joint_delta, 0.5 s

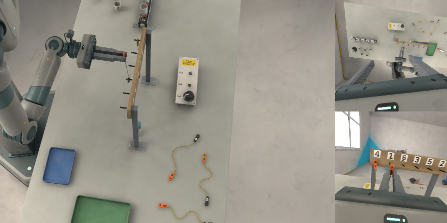R joints -2 11 -59 123 -82 -78 -112, 477 -82 311, 96 -27 0, -27 -96 0, 11. L joints 139 16 -105 83 -44 97 -116, 521 45 764, 0 0 -100, 0 -100 0, 128. Torso joints 930. Base. Camera 464 -933 1652, 10 41 -91, 99 -14 5

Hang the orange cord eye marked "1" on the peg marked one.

R517491509486517507497489 L500501500501500500501500 B500500500
